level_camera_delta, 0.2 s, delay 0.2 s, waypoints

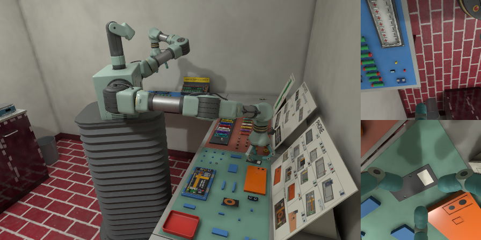R 327 626 879, 0 100 0, 2 0 -100, 44, tips 0 -31 133, 26 15 132, -25 15 132. L -191 328 1656, 0 100 0, 4 0 -100, 142, tips 0 82 147, 71 -41 147, -71 -41 147. Base. Camera 1450, -3 42 91, 100 6 0

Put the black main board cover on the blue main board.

R499505500500501501502t500500500i502501501m499501501 L500500500500500500500 B500501501
